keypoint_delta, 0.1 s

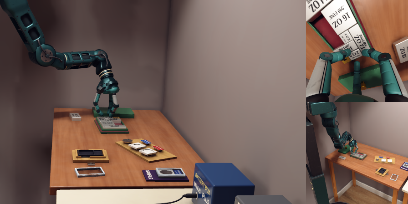R -167 485 1934, 1 100 1, -71 0 70, 33, tips 0 -26 152, 20 12 153, -22 12 152. Base. Camera 1393, 2 21 98, 100 -7 0

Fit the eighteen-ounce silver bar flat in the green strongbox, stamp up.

R490482503511500493490500506t500493500i509505500m493505500 B500500500
